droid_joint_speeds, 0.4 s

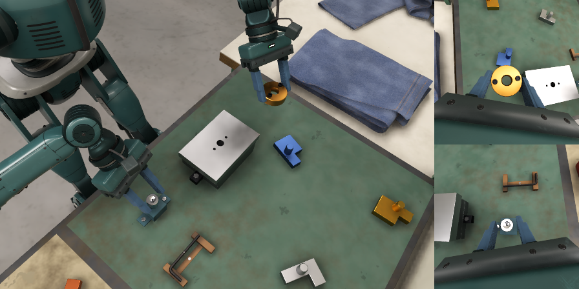R joints 55 42 -56 124 -138 90 54, 485 -142 62, 58 11 -81, 19 -98 0, 40. L joints 124 54 -125 113 81 -47 -138, 537 212 134, 57 -21 -80, -35 -94 0, 60. Torso joints 334. Base. Camera 739 -323 746, -29 46 -84, 78 62 7

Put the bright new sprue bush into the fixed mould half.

[0.00, 0.00, 0.00, 0.00, -0.01, 0.00, 0.00, 1.00, 0.00, 0.00, 0.00, 0.00, 0.00, 0.00, 0.00, 0.55, 0.000, 0.000, 0.000, 0.000]
